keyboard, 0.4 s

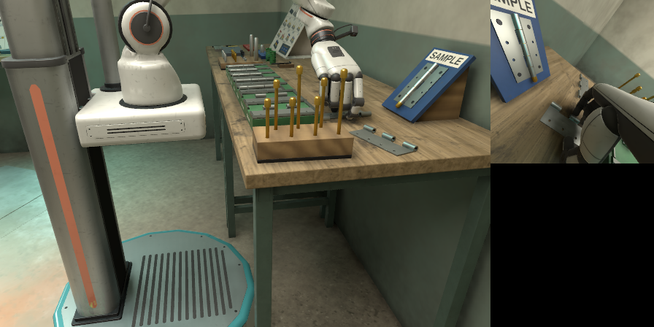R 251 296 902, 3 100 -3, 25 -4 -97, 32, tips 22 29 158, 23 104 161, 9 62 106, -14 57 94, -30 55 84. Base. Camera 1118, -1 43 90, 100 2 0

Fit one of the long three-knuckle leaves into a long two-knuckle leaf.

> d1 f2 x7 thumb 3 5 -5 index 1 -5 -5
